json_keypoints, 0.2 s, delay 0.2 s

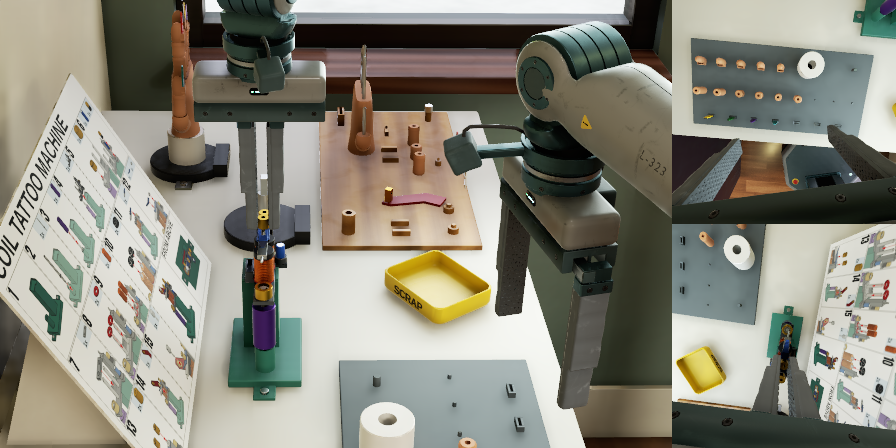R 719 -87 179, 0 0 -100, 97 -23 0, 11. L 528 196 178, 0 0 -100, 0 -100 0, 128. Base. Camera 914 925 767, -23 -83 -50, -97 25 1
{"right": {"points": [719.4, -86.4, 298.9, 703.9, -83.1, 178.9, 734.2, -90.3, 178.9]}, "left": {"points": [527.9, 196.0, 297.5, 527.7, 122.1, 177.5, 527.5, 270.1, 177.6]}, "base": [0.0, 0.0, 0.000]}

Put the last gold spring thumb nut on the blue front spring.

{"right": {"points": [719.1, -86.7, 291.8, 709.6, -84.7, 171.8, 729.2, -89.2, 171.8]}, "left": {"points": [528.0, 196.2, 297.5, 527.8, 122.2, 177.5, 527.6, 270.2, 177.5]}}
